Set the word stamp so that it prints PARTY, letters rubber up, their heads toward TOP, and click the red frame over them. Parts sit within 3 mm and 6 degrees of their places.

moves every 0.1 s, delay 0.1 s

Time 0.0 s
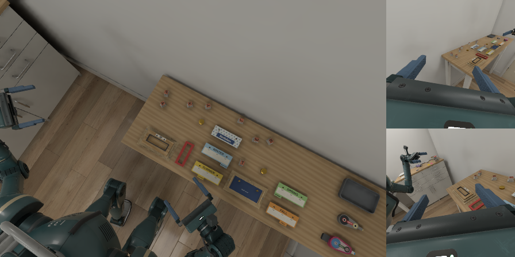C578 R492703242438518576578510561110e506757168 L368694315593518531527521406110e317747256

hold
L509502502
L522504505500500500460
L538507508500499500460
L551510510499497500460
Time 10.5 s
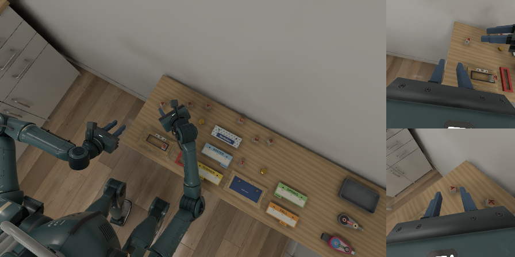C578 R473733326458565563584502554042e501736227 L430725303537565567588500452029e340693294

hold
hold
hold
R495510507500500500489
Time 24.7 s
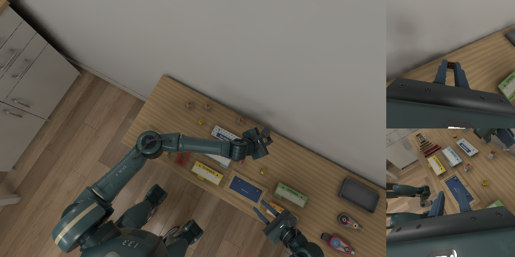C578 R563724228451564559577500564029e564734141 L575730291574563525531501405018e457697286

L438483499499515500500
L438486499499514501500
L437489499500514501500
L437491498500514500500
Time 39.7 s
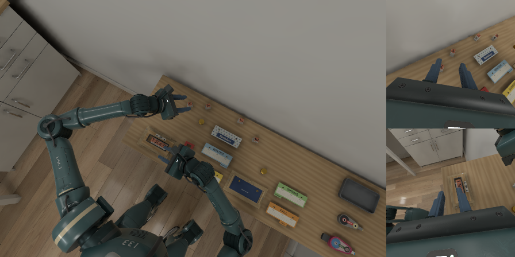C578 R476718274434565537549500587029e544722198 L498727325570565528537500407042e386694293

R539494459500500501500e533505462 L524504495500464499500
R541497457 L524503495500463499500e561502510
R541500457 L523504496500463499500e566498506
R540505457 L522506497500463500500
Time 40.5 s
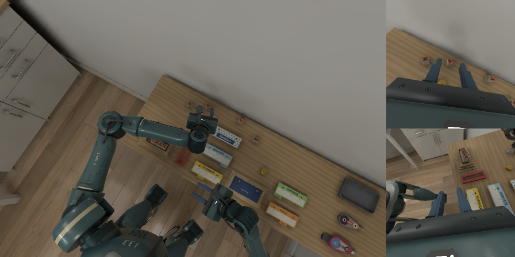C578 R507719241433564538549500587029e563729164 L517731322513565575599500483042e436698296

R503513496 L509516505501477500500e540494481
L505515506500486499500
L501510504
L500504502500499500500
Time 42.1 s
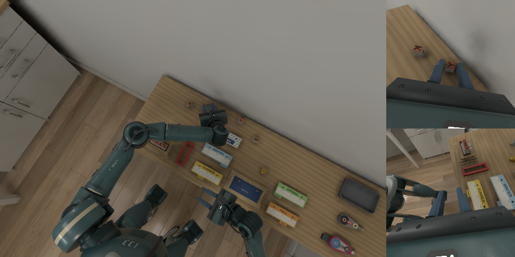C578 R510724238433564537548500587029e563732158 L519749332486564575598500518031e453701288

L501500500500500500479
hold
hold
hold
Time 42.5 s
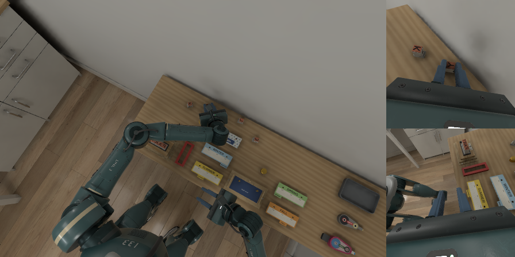C578 R510724238433564537548500587029e563732158 L520749332486564575598500518019e453701288

hold
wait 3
L500487500
L499475499499502500500
L494465497499512500500
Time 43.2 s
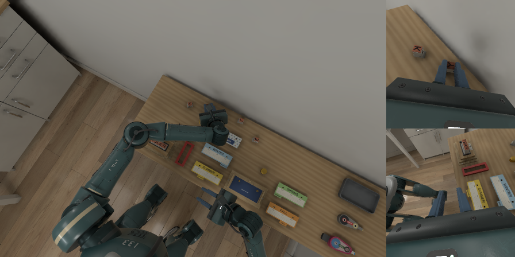C578 R510724238433564537548500587029e563732158 L520745331486564575598500518018e452698289

L487463493500524500500
L478465488500532499500
L472472484500534500500
L467478481500535500500
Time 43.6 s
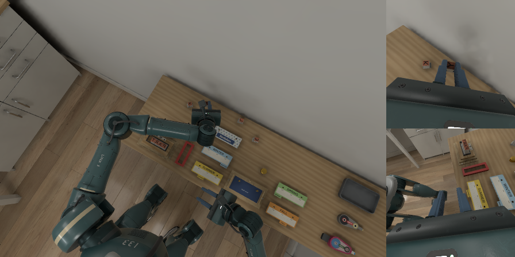C578 R510724238433564537548500588029e563732158 L513731328514564575598500482018e427691298

L465482479500536500500
L463485477500536500500e414496493
L462488477499536500500e417496483
L461491476499536500500
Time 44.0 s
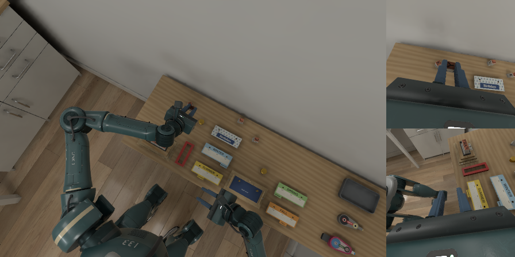C578 R510724238433564537548500588029e563732158 L498723318549564559577500436018e392689295

L461493476499536500500
L462495477500534500500
L465497480500532499500
L467499481500531500500
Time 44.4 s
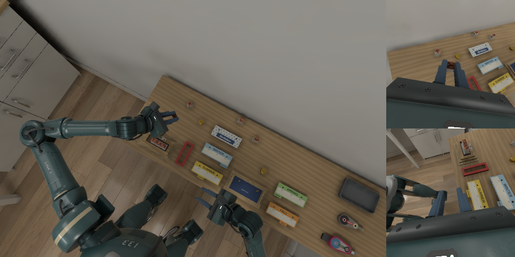C578 R510724238433564537548500588029e563732158 L482721309570565528537500407018e367692282

L466501481500531500500
L466504480500532500500
L465508479499534500500
L466512479499535499500
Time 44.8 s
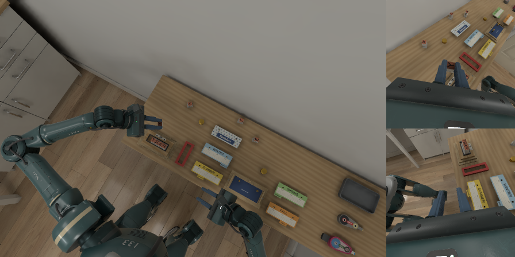C578 R510724238433564537548500587029e563732158 L469721301576565499498500400018e358693274

L470518482500533499500
L477523487500526500500
L487525493499514500500
L495521497
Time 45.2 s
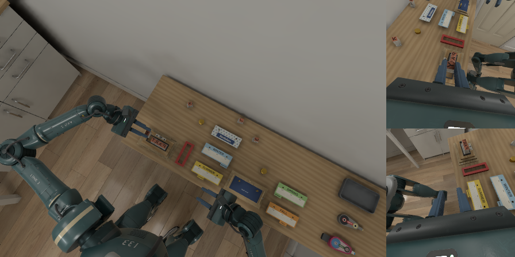C578 R510724238433564537548500587029e563732158 L457729293567564464452500412018e356694272

L499511500
L500503500501500501500
hold
L500500500
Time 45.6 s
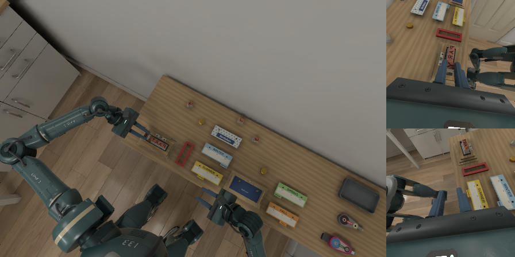C578 R510724238433564537548500587029e563732158 L456734293567565463451500413018e356694272

L500503500
L500510500
L500516500
L501517500
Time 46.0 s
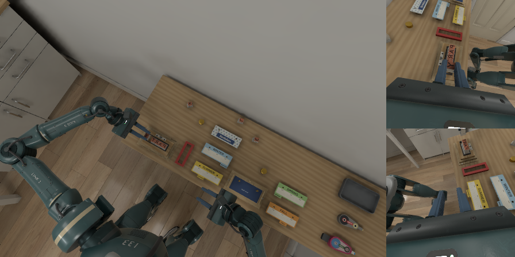C578 R510724238433564537548500587029e563732158 L456736293567565463451500413018e357694272

L502513499
L502507499
hold
hold
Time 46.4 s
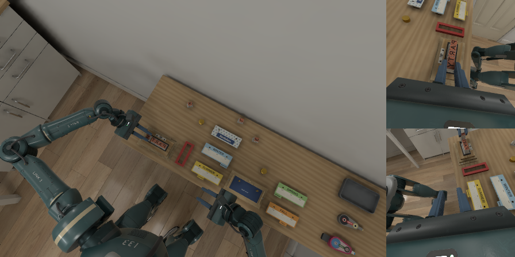C578 R510724238433564537548500587029e563732158 L457741293567565463451500413018e357694273

hold
L501501499
L502502499
L502503499
L501504499
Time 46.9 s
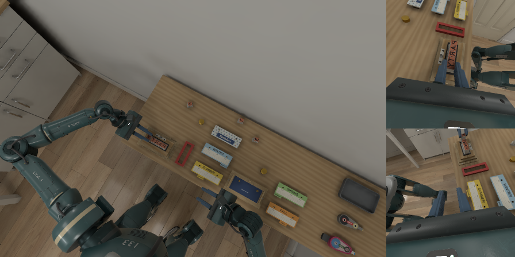C578 R510724238433564537548500587029e563732158 L457741292567565463451500413018e357694273

L500505499
L500505500
L500505500
L500506500
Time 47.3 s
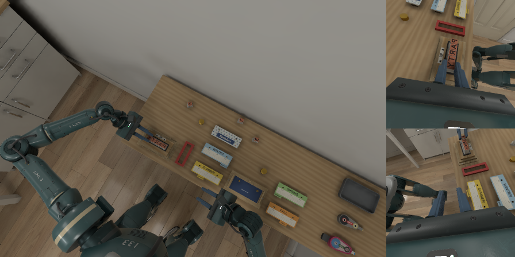C578 R510724238433564537548500587029e563732158 L457744292567565463451500413018e358694274

L500504500
hold
hold
L500501500500500500511
hold
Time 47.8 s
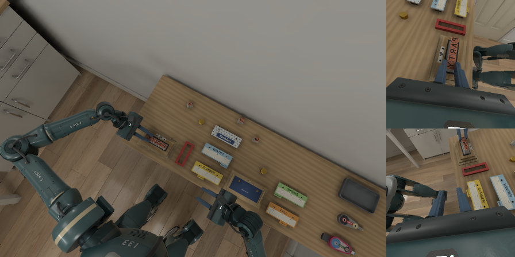C578 R510724238433564537548500587029e563732158 L457744292567564463451500413018e358694274

hold
hold
hold
hold
R494501509500510500500 L501487500
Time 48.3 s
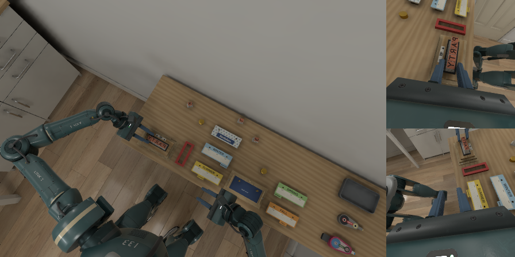C578 R510724238433564537548500587029e563732158 L457745292567564463451500413029e358694274

R487503519500520499535 L501473502
R481505524499529499500 L503460509
R480505526499534499500e491506519 L505455520
R479505526500536499500e486507528 L510457534
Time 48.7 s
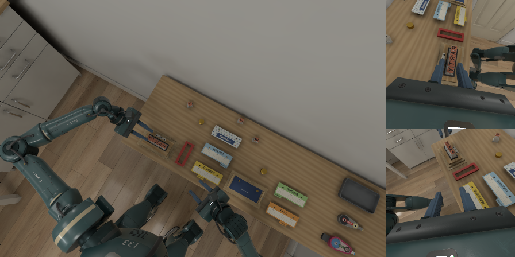C578 R503726247453566558578500563050e561734163 L458730296567565463451500413029e359693275

R481505525500536499500e480507537 L514466544
R483506524499537500500 L516480550
R484508524499538500500 L515494548
R484509524499538500500e472488551 L510508535e525494517
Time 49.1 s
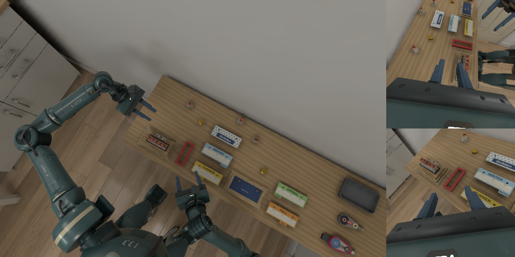C578 R495729257489568573599500515064e550736180 L464720316566565462451500413029e372692286

R485511523499537500500e476474550 L505516519
R489515522500535500500e478468545 L502512508
R492518521500532500500e477471538
R496519517500523501500e481479526 L500502500
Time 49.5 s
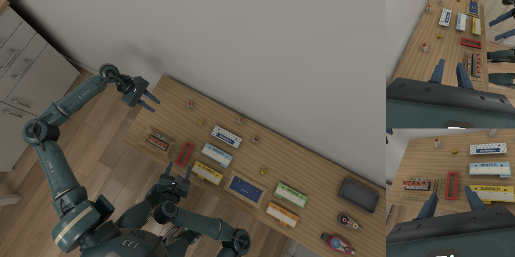C578 R490735267526568568594499465064e539724200 L466725321567564463451500413029e376691288

R499517512500513501500e490486514
R501511506499506501500e498493505
hold
R500501500500500500500
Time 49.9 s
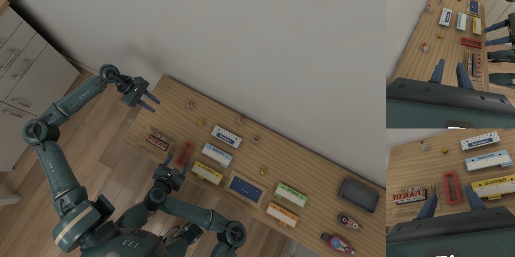C578 R490740270534569564588499453064e537721203 L466725321567565463451500413029e376691288

L500500500
hold
R500501501500500500490
R504509507e505492500
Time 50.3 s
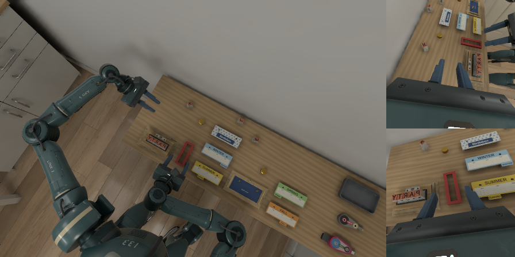C578 R490740270535568564588499453063e537721203 L466725321567565463451500413029e376691288

R508519513e510485500
R510522515e509484501
R508521514e505489501
R506516511500499500500e503491501
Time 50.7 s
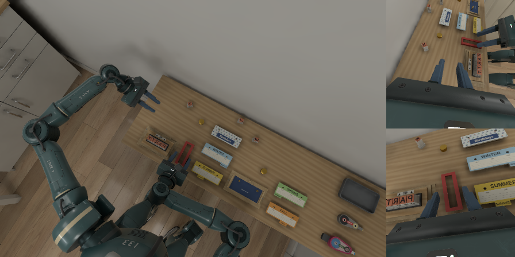C578 R493749276535568564588499453054e539715204 L466725321567565463451500413029e376691288

R504512508e502493501
R502507504e501496501
hold
R500499500
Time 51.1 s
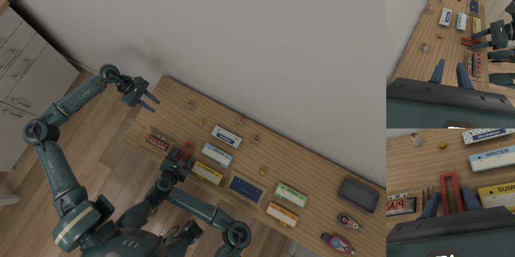C578 R494752278535568565589499454054e540713204 L466725321567565463451500413029e376691288

R500499500500500500471
hold
hold
hold
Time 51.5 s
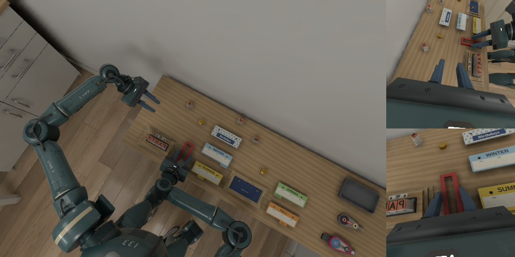C578 R494752278535568565589499454041e540713204 L466725321567565463451500413029e376691288

hold
hold
R500487500e502484503
R499474501500498500500e506473503
R494466502500487500500e513473497
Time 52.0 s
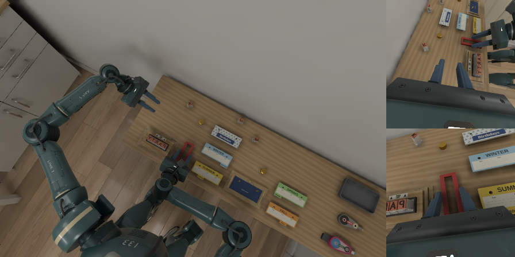C578 R494748278534568565589499454041e541708205 L466725321567565463451500413029e376691288

R490466504499475500500e521476489
R484470507500468500500
R478475509500464501500
R474482510500463500500
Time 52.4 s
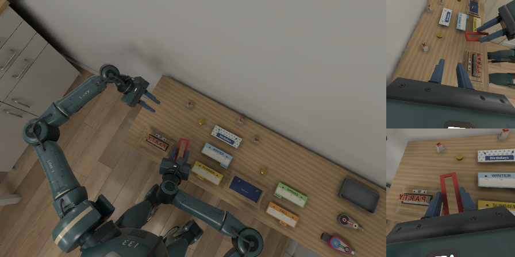C578 R490736280514568572598499482041e547701202 L466725321567565463451500413029e376691288

R473487511500463500500
R472491511500463500500
R473494511500463501500
R473498511500464500500
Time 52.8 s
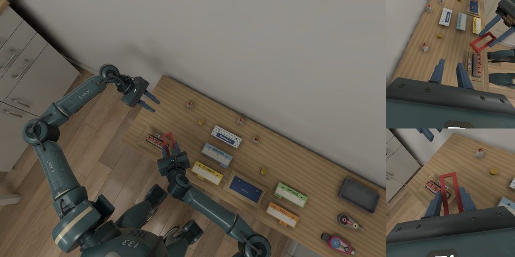C578 R477730285470569566591499542041e550697199 L466725321567565463451500413029e376691288

R474502511500464500500
R475508510500465500500
R480514508501469500500
R487519504501480500500
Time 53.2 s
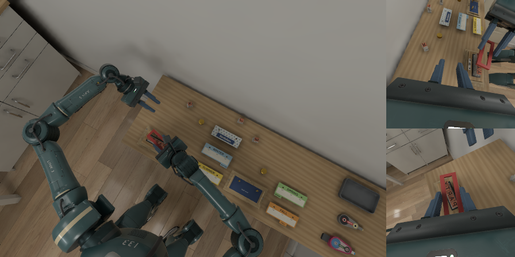C578 R468731289444569546564500577041e544701204 L466725321567565463451500413029e376691288

R494520501501492500500
R499514499
hold
R500501500
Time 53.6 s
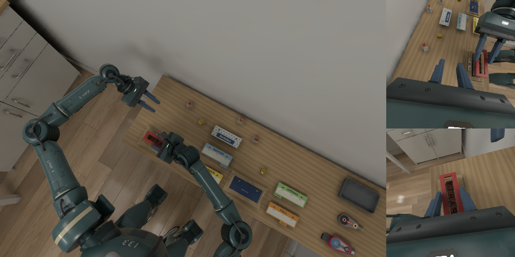C578 R464738290436568536549499587041e539707206 L466725321567565463451500413029e376691288

hold
hold
R500502499
R500504499
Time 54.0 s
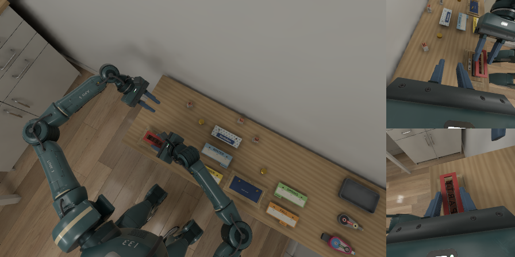C578 R464738290436568536549499587041e539707206 L466725321567565463451500413029e376691288

R500506499
R500506500
R500506500
R500505500
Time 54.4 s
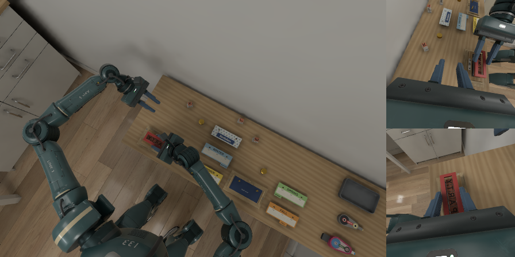C578 R464741290436568536549499587041e539709206 L466725321567565463451500413029e376691288

R500505500
R500506500
R500506500
R500506500
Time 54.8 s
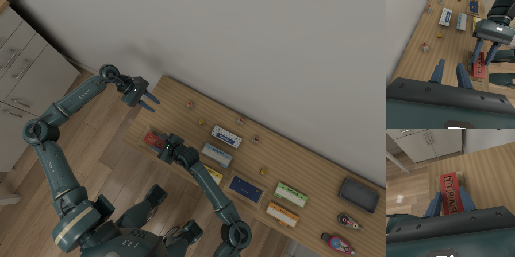C578 R464743290436568536549499587041e539710206 L466725321567565463451500413029e376691288

R500506500
R500505500
R500505500
R500505500
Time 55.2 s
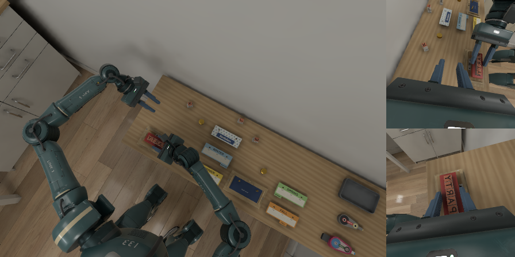C578 R464745290436568536549499587041e538711206 L466725321567565463451500413029e376691288

R500504500
hold
hold
R500502500
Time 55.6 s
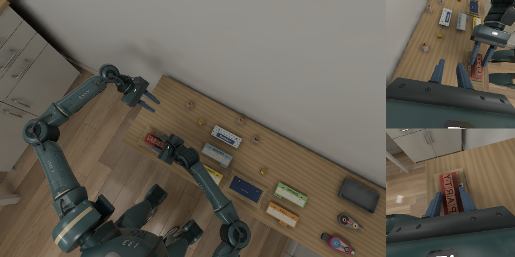C578 R464746290436568536549499587041e538712206 L466725321567565463451500413029e376691288

R500505500
R500507500
R500510500
R500512500
R500515500
R500517500
R500519500
